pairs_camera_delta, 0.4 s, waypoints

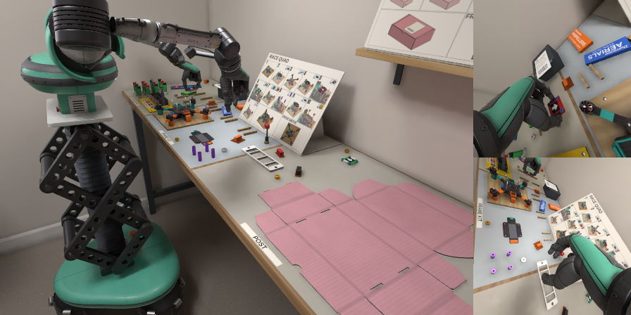R -19 -164 968, 1 88 47, 20 -47 86, 44, tips 15 17 124, 23 76 126, 6 76 125, -10 40 66, -21 39 60. L -211 -333 1487, -7 81 58, -84 27 -47, 24, tips 15 -19 124, 15 -72 125, 6 -45 63, -10 -43 56, -22 -41 51. Base. Camera 494, -1 -88 -47

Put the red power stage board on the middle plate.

R: position x=+0 y=+0 z=+0 grip=+1 thumb thumb_x=+0 thumb_y=+0 thumb_z=+0 ring ring_x=+0 ring_y=+0 ring_z=-1 little little_x=+0 little_y=+0 little_z=+0 | L: position x=-24 y=+49 z=-155 rotation rx=-0.1 ry=+3.1 rz=+1.9 grip=-15 thumb thumb_x=+1 thumb_y=-10 thumb_z=-1 index index_x=+1 index_y=+9 index_z=-2 middle middle_x=+0 middle_y=+0 middle_z=+0 ring ring_x=+0 ring_y=+0 ring_z=+0 little little_x=+1 little_y=+1 little_z=+1 | base forward=+0 left=+0 turn_left=+0.0
